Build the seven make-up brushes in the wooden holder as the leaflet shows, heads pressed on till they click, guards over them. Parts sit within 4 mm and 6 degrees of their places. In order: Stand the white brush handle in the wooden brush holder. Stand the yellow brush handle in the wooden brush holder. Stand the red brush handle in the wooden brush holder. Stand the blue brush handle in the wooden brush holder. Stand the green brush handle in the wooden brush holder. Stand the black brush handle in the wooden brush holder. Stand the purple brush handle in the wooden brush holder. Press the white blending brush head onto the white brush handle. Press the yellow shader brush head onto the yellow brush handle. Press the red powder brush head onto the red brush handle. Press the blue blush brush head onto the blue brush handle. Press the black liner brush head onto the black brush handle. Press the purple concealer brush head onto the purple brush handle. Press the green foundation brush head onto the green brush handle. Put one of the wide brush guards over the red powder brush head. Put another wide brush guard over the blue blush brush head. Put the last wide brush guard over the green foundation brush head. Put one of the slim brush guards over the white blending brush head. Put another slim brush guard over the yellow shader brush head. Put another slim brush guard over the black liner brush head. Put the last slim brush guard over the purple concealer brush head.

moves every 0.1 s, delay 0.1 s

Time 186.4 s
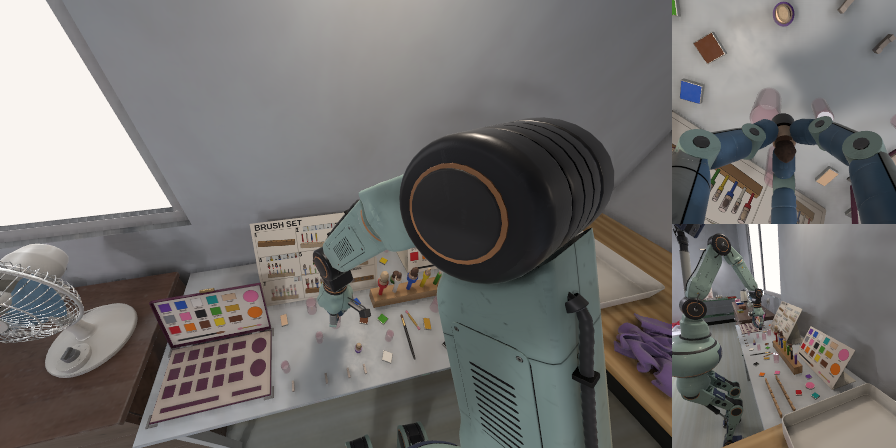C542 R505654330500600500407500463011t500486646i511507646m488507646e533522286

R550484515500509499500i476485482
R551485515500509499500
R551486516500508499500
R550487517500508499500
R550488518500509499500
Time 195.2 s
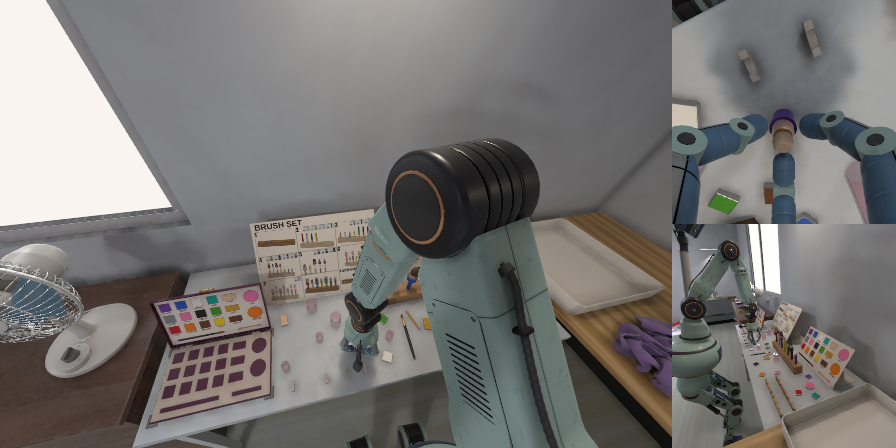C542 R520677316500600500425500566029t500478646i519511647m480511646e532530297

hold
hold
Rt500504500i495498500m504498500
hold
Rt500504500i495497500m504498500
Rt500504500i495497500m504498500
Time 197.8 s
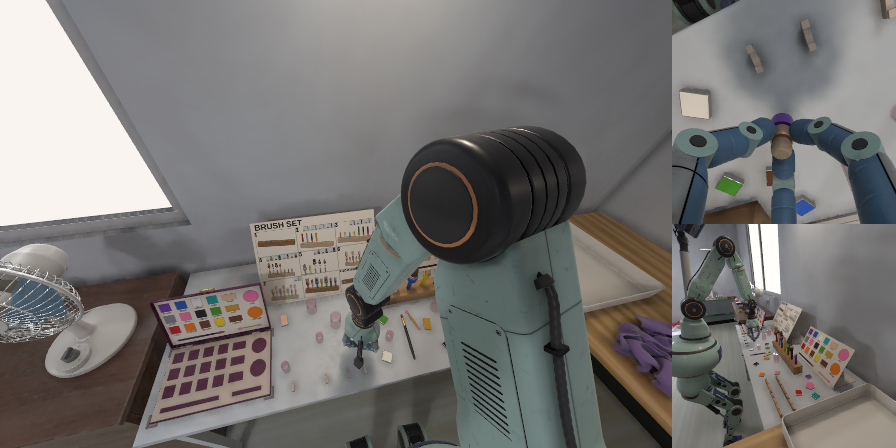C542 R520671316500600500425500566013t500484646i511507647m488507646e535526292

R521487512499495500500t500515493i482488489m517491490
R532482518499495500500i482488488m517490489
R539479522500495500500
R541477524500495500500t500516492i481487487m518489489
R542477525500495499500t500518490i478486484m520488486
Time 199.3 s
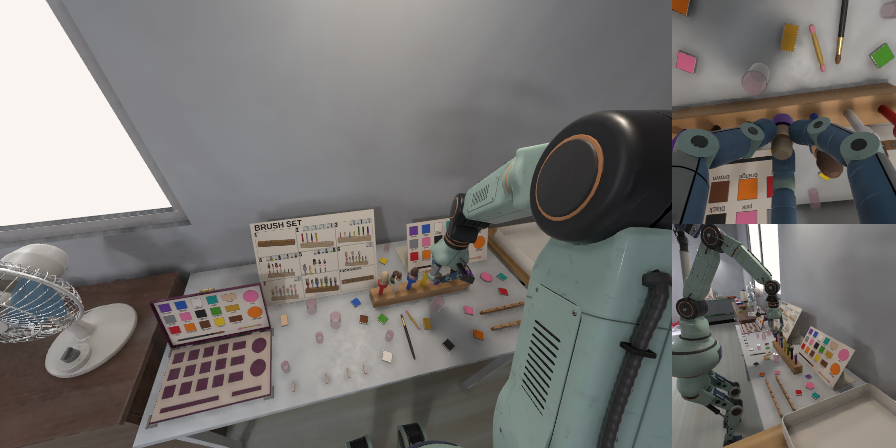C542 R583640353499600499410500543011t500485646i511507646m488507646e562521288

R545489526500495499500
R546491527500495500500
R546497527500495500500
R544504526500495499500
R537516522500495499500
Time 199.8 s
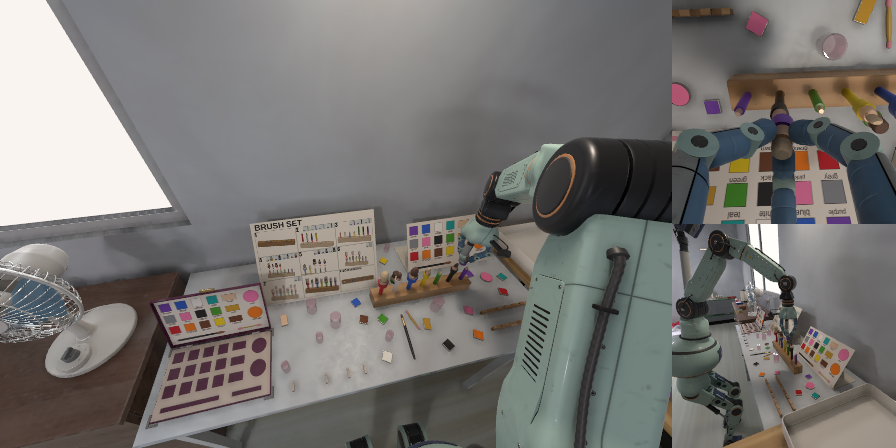C542 R610636368499600498406500533011t500485646i511507646m488507646e576533300

R529526517501495499500
R516528510
R505523503501498500500
R500513500t500518490i479485484m520488486
R500504500t500515492i483487488m516490490
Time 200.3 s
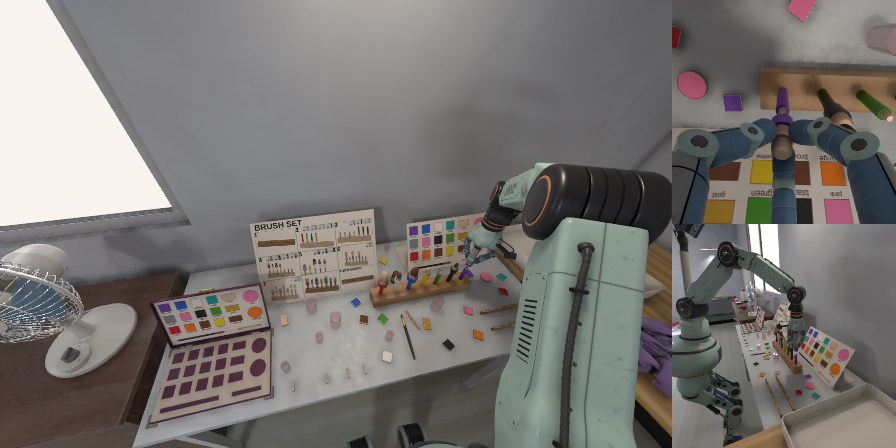C542 R619648373499600499404500528011t500485646i511507646m488507646e582542307

hold
hold
R500503499501498499500
R500506497501497499500
R499506498
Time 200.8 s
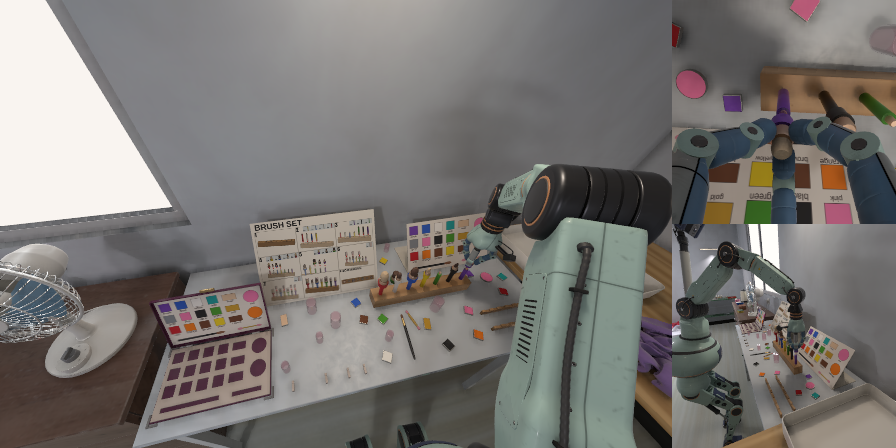C542 R619649372500600500403501526012t500485646i511506646m488507646e582542307

R499504501500499500500
R499504502
R500503502
R500504501
R500505499
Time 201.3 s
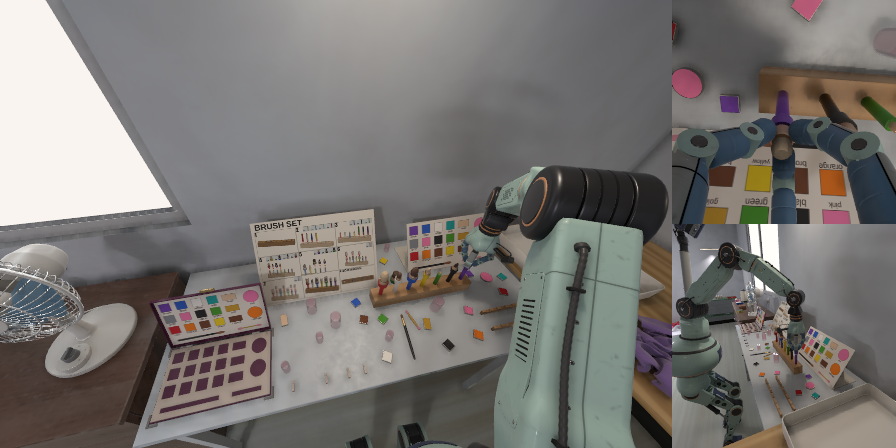C542 R619651373501600500403501525012t500485646i511506646m488507646e582543308

R500507499t500516491i482486487m517490489
R501509499t500518490i479485485m519488487
R500510500t500520488i477484482m522487485
R500510500t500521488i476484481m523486484
Ri476484482
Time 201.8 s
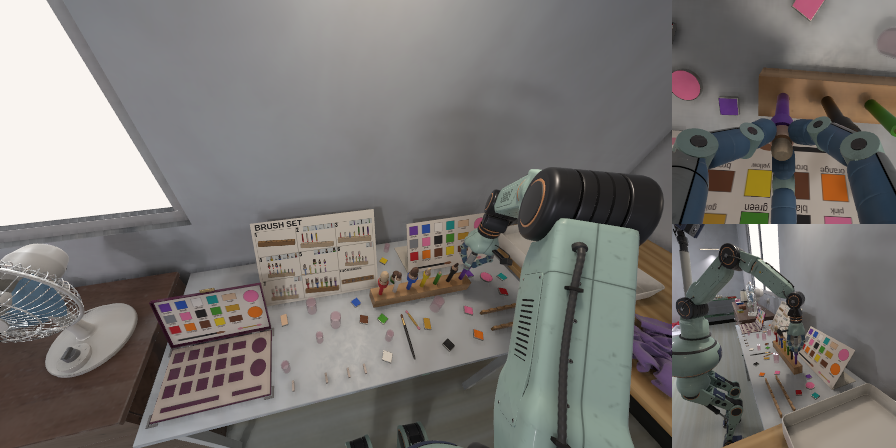C542 R619653373501600500403501525011t500485646i511506646m488507645e583544309

hold
R500504499t500520489i475485481m524486483
R500501499
R500501500
R500501500
hold
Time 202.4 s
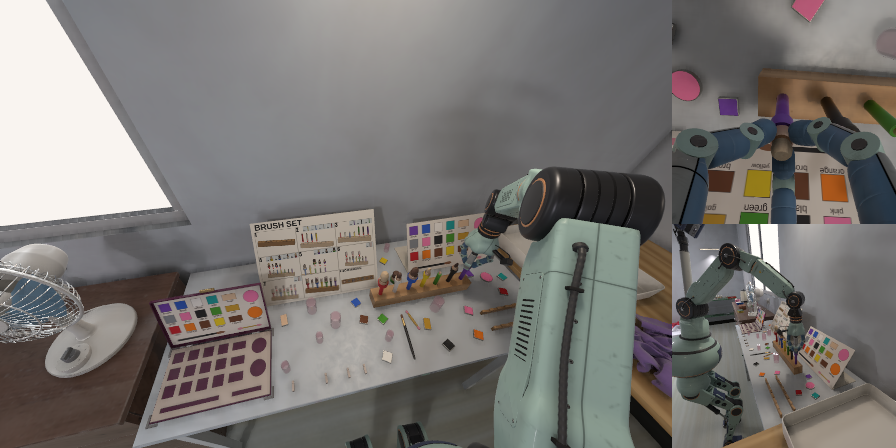C542 R619653373501600500403501525012t500484646i511507646m488507646e583544308

hold
Rt500510495i486492492m513493493
Rt500501500i499500500m501500500
Rt500498500i502501500m498501500
Rt500496500i503502500m497502500
Ri503501499m497502499
Rt500497500
Rt500499500i504502500m497501500
Ri504502500m498501501
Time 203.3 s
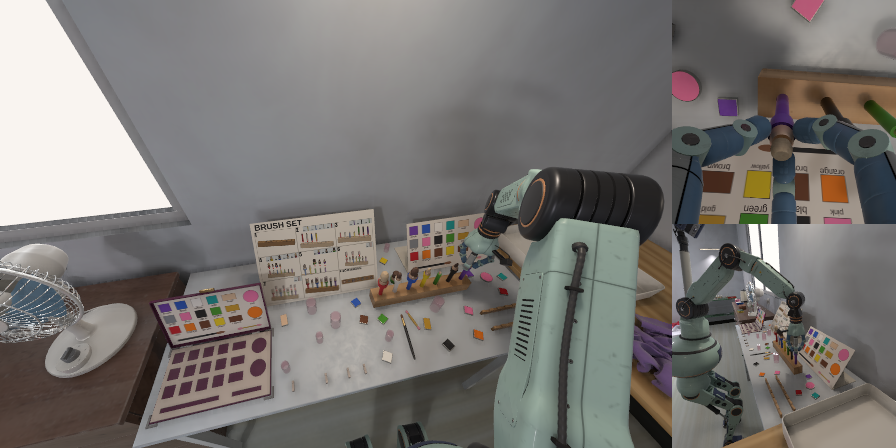C542 R619653373500600500403501525020t500480646i514508646m484509645e583544308

R500493500t500499500m498501501
R500480500i502501501
R499475503500504500500t500492501i508504501m493505501
R496478509499511499500
R493486515498515499500
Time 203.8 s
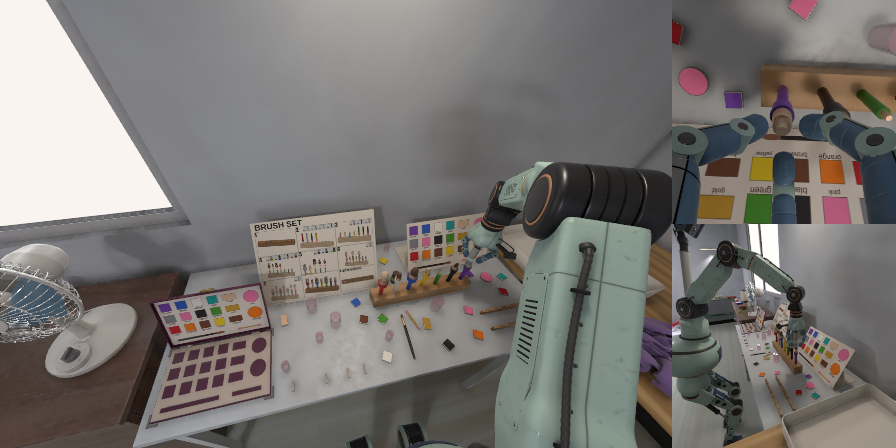C542 R618645374501600500404501530031t500476646i520512647m480512647e582541307

R490492520499517500500
R487496522499518500500i501501500
R484499522499518499500
R483501520499518499500
R482502518499518499500
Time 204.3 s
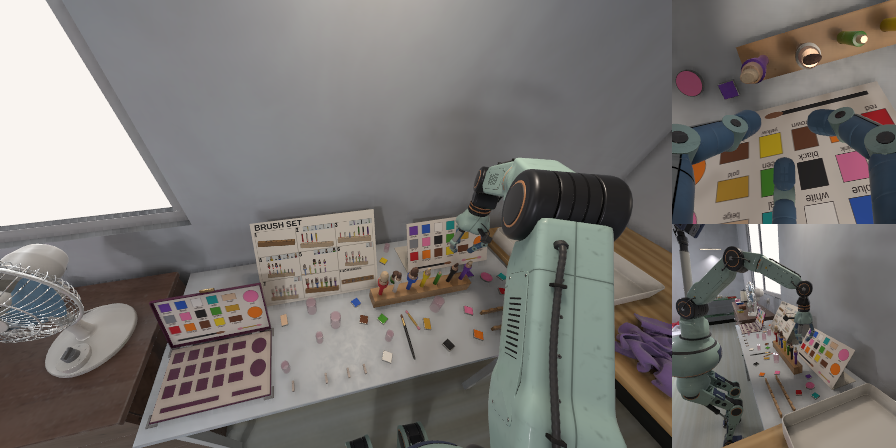C542 R610642385501600496421503562041t500472647i525514647m476514647e579547313

R481504517499518499500
R480505514499518500500
R479505512499518500500
R479506510499517499500
R477507507499517499500
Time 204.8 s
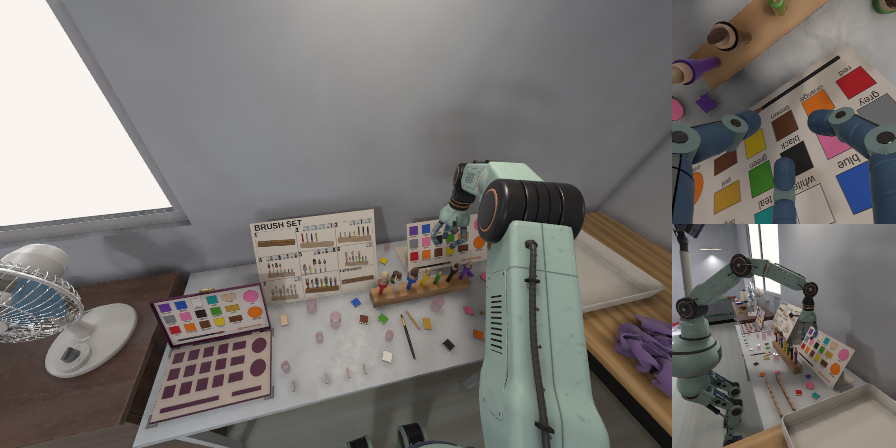C542 R599645393501600493446506584041t500472647i525514647m476514647e574554318

R476508504499518500500
R476508502499518500500
R476509500499517500500
R475510497499518500500
R475510494499518499500
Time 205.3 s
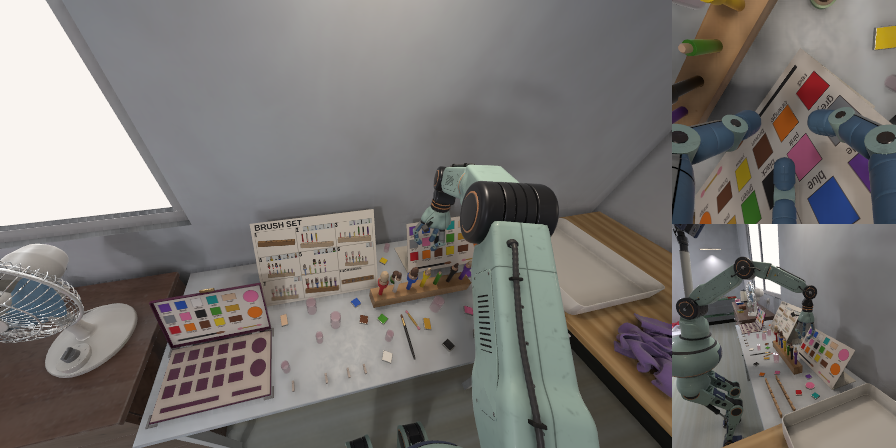C542 R587649393499600491474508596041t500472647i525514647m476514647e570555320

R474510492499518499500
R474511490498517500500
R475512488498517500500
R475512486499518500500
R475513484499518500500
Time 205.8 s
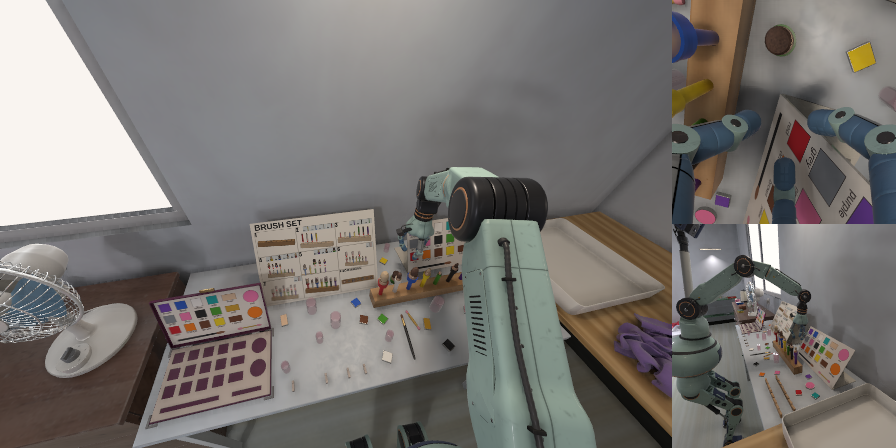C542 R573655388497599489508511599041t500472647i525514647m476514647e564552319

R476515482499518499500
R480515483499517499500
R484516484499516500500
R488516488499513500500
R494514494499508500500
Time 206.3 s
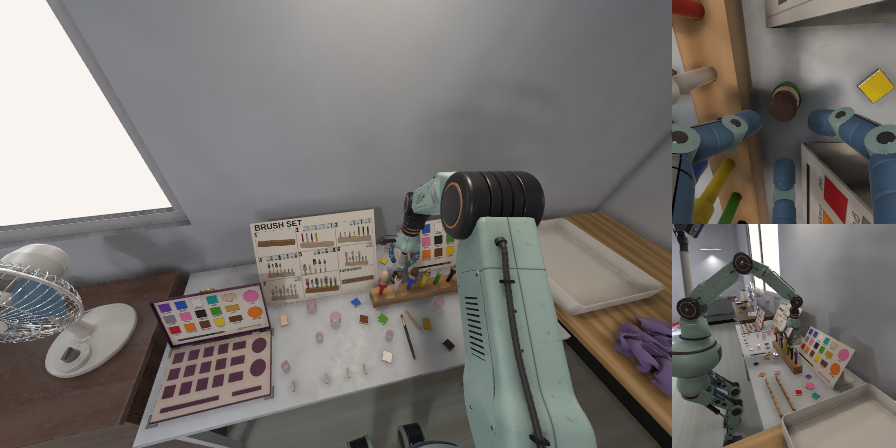C542 R561664379494599488541513590041t500472647i525514647m476514647e559549317

R498510498499504500500
hold
hold
R500500500
hold
R500505500
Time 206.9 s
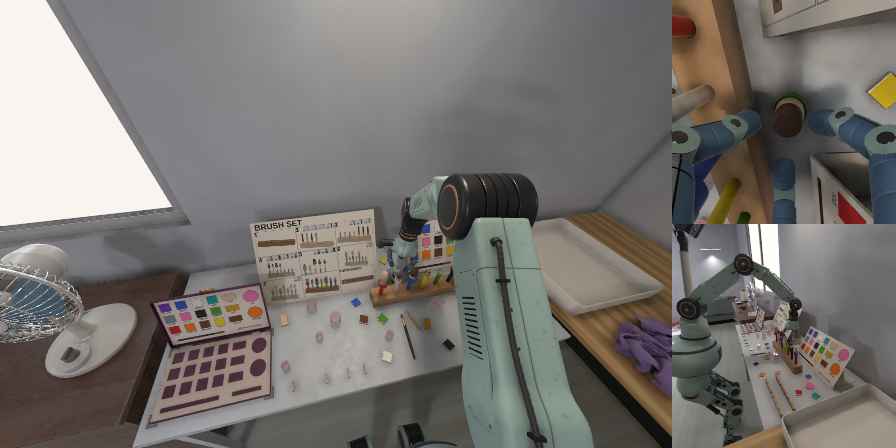C542 R561667378494599488544514589041t500472647i525514647m476514647e559550318

R500514500501500501500
R500520500
R500521500
R500519500
R500514500
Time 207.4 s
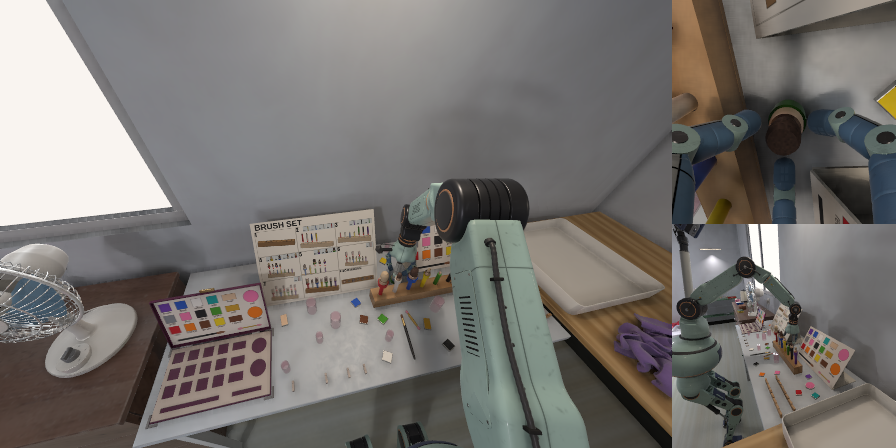C542 R561675378493599488544514589041t500472647i525514647m476514647e559555321

R500509500
hold
hold
Rt500506500i495497500m505497500
hold
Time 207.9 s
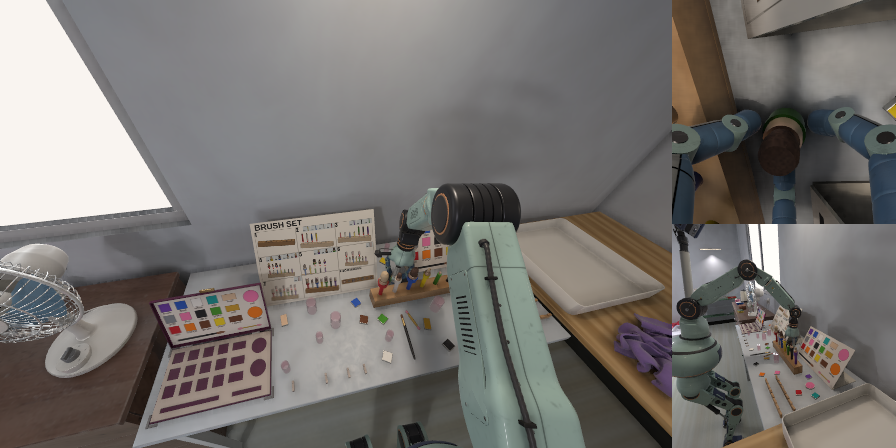C542 R561679378493599489544513589039t500473647i524514647m476514647e559557322

Rt500506500i495497500m505497500
Rt500506500i495497500m505497500
Rt500506500i495497500m505497500
Rt500501499i495497499m501499499
Rt500505498i494497497m506496497
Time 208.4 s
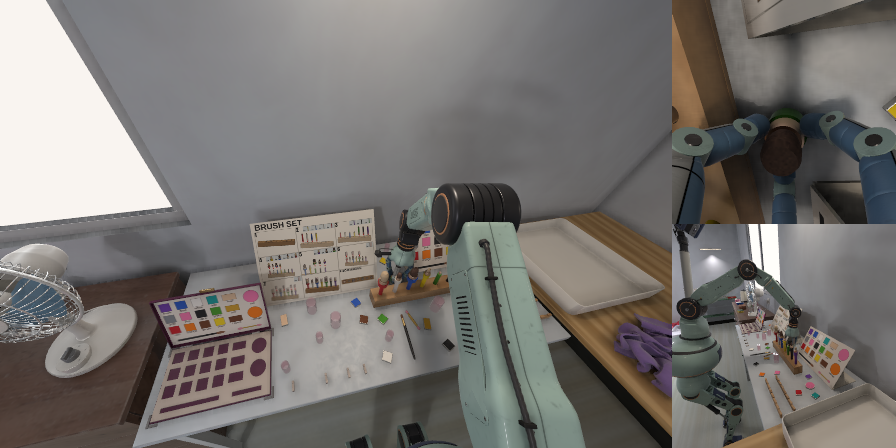C542 R561678378493599489544513589027t500479648i519511648m481511648e559556322

Rt500509495i490494494m511493494
Rt500511495i488493493m514492493
Rt500509496i491494495m511494495
Rt500508497
R500498500
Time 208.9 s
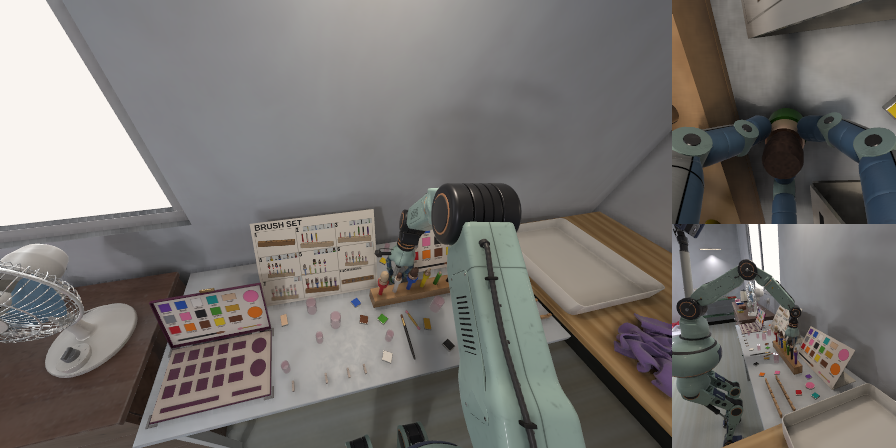C542 R561678378493599489544513589023t500481646i517510646m483510646e559556322

R500495500
R500490500
R500486500
R500486500
R500488500t500509496i489495496m510493495
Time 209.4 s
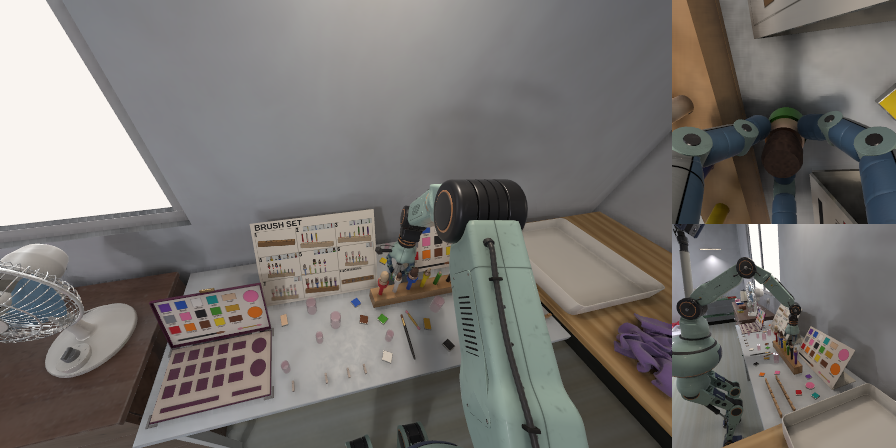C542 R561674378493599489544513589024t500480647i518510646m483511646e559554321

R500492500
Ri489495495m511493495
Ri488494495
Rt500510496m512492494
R500499501500499500500t500512495i485492493m515491492
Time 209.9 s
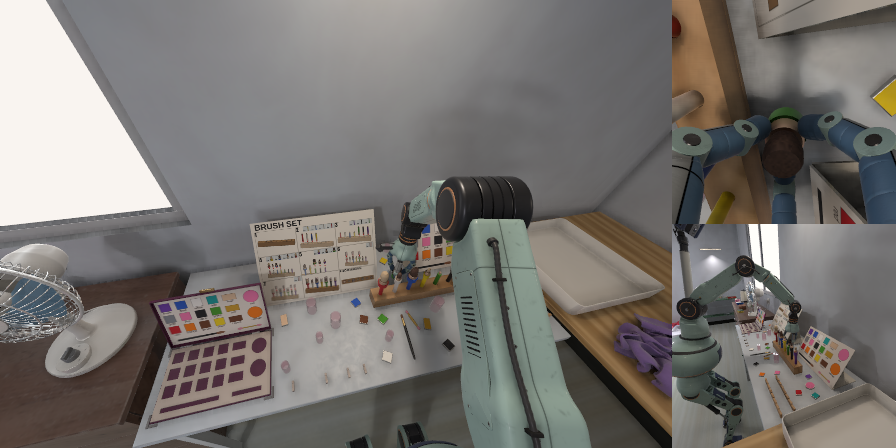C542 R561671378493599489544513589025t500480646i518510646m482511647e559552319

R502491503500495500500t500518491i478488487m522487486
R504481507500490500500t500520490i476487485m525485484
R509475513501486500500
R513472517501482500500t500520490i475486485m525485484
R515473518501481500500t500520489i475486484m526484483
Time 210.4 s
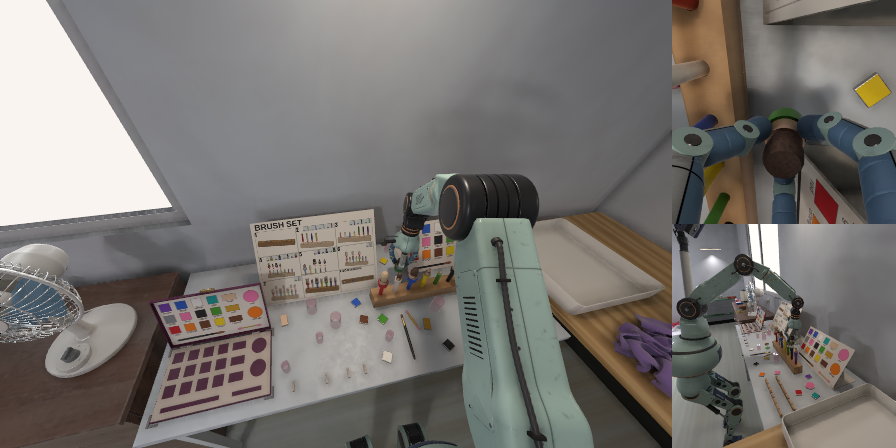C542 R564662382495599489528512595023t500481646i517510646m483510646e559550318

R515476517501481500500
R516477515501481500500
R517478513501481500500
R517480509501481500500
R516482506501481500500
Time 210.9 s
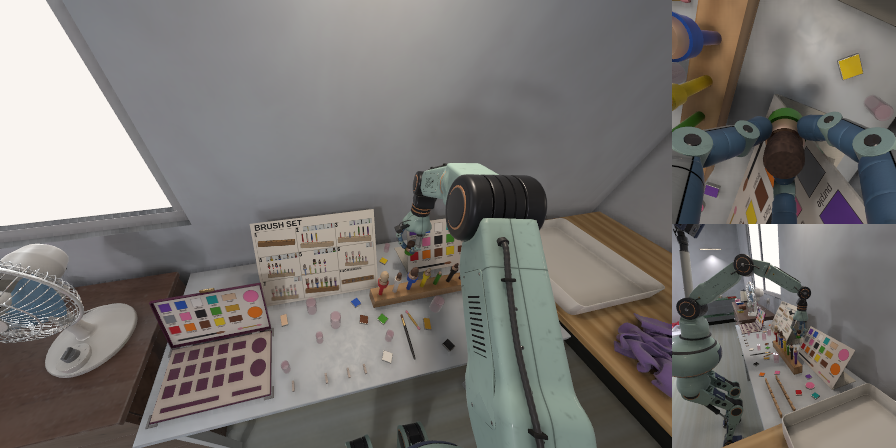C542 R572649390498599489493510599023t500481646i517510646m482511646e562551318

R516483503501481500500
R516484501501481500500
R516486497501481500500
R515488494501481500500
R515489491501481500500
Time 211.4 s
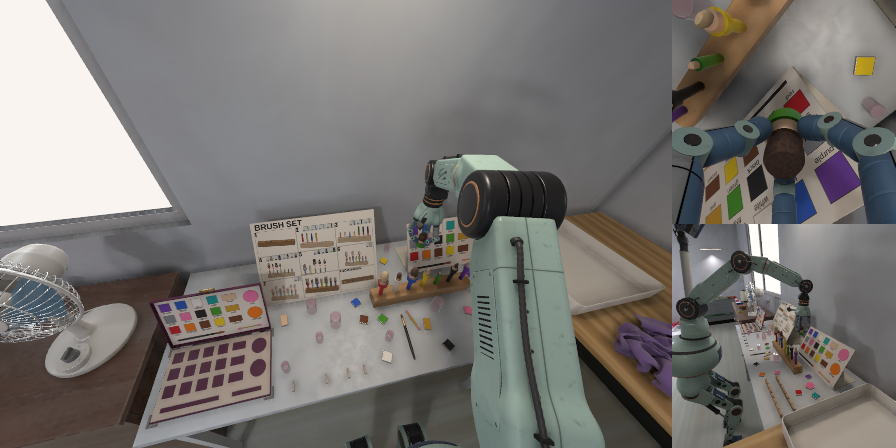C542 R582640390502600492454508589023t500481646i517510646m483511646e566547315

R514490487501481499500
R513491484501481499500
R513494482501481500500
R512497479501481500500
R511499476501481500500i474487484
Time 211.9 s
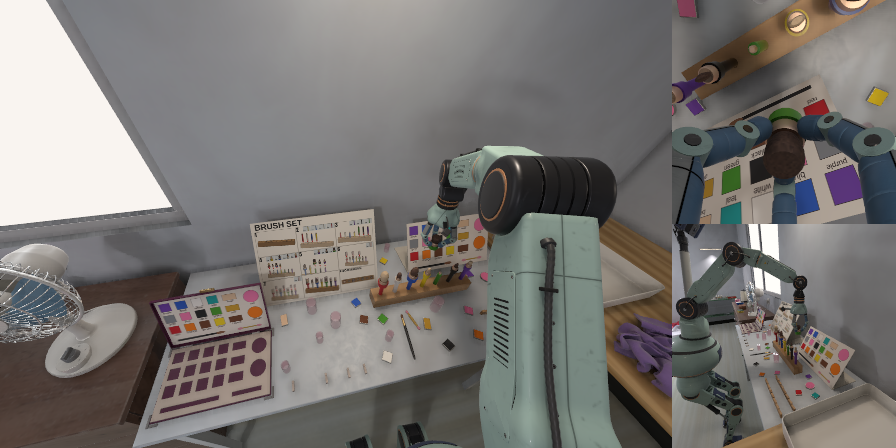C542 R589637383505600496428506569023t500481646i517510646m482511646e567539309

R510503474500481500500
R509508474500481500500
R507514477501482500500
R505519480501484500500
R502522487500488500500
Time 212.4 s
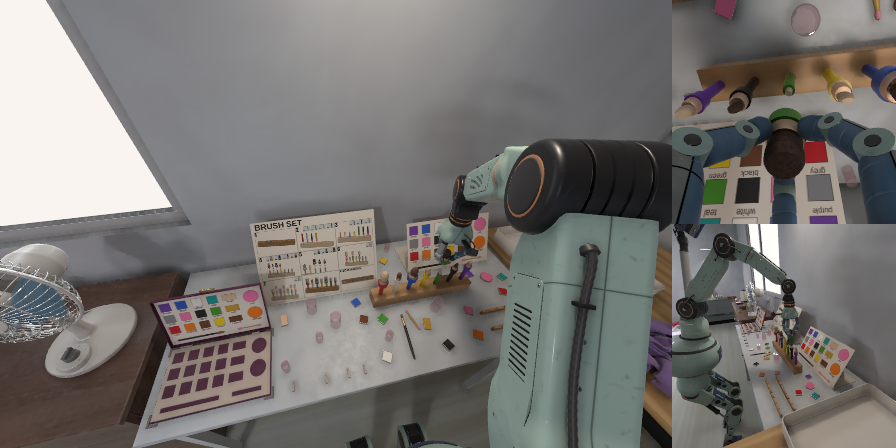C542 R594641370505600500409505540023t500482646i517510646m482511646e567531301

R501520495500493500500
R500513498
hold
R500500500
hold
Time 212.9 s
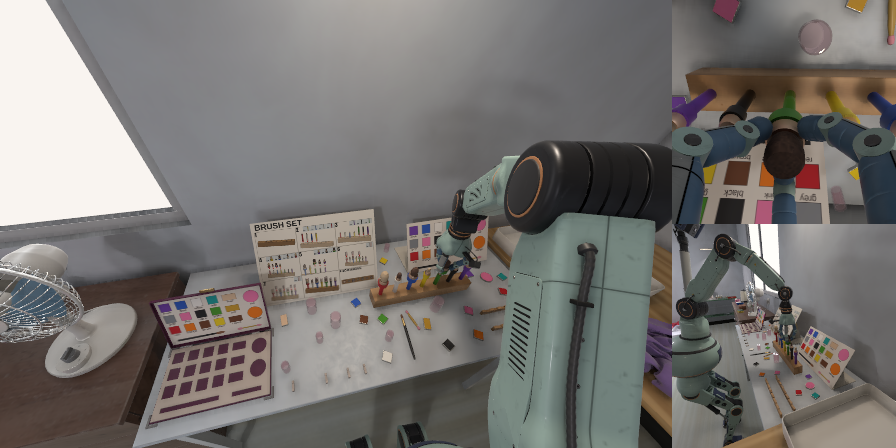C542 R594648367506600500405505532023t500482646i517510646m482511646e568532302

hold
R500503499500500501500
R499506499501500502500
R499506500501500502500
R499504502
R500503503
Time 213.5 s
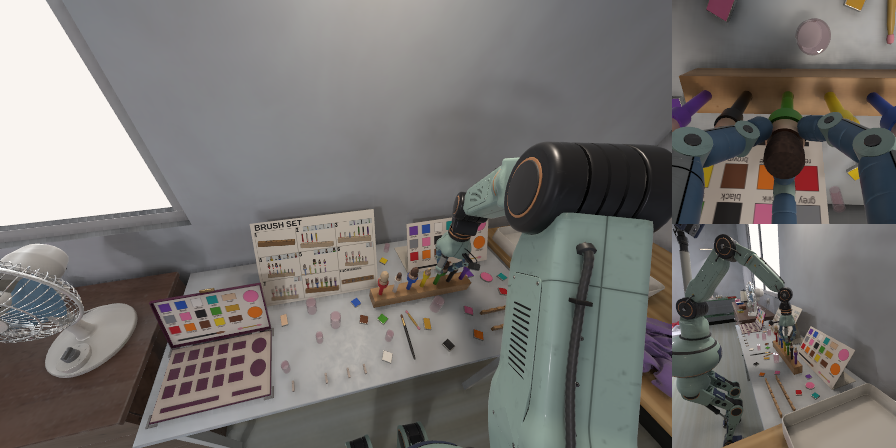C542 R594650367503600501405503532023t500482646i517510646m482511646e569533302

R500503502
R500505500
R500507499
R500509498
R500512499
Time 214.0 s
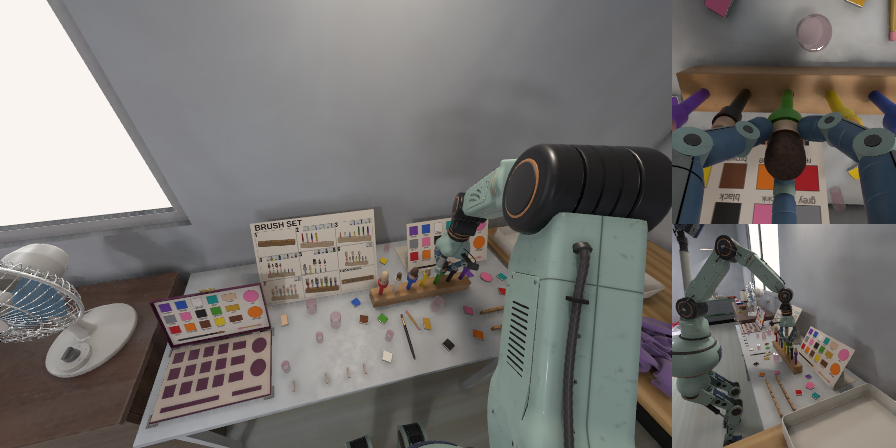C542 R594651368503600502405503532023t500482645i517510646m482511646e569533303

R500514499i475485484
R501516499
R501516499
hold
R500503500
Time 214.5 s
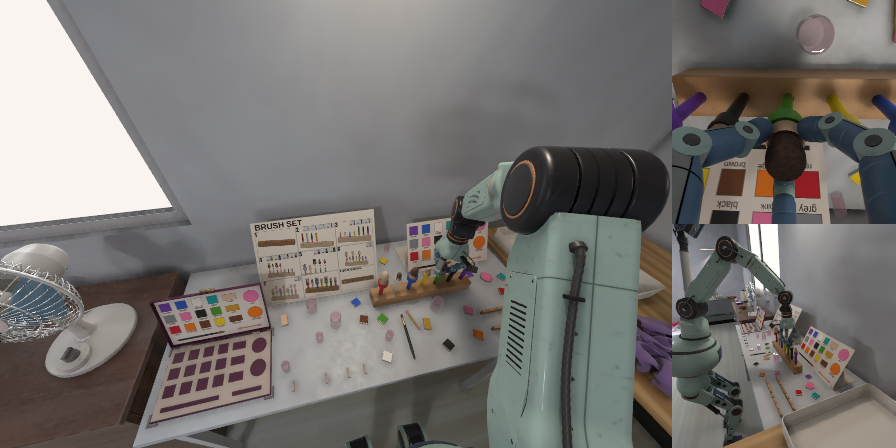C542 R594653368503600501405503532023t500482645i517510645m482510646e569534304

R500501500
R500500500
hold
hold
Rt500510495i487492493m514492493
Rt500500499i499500500m501500500
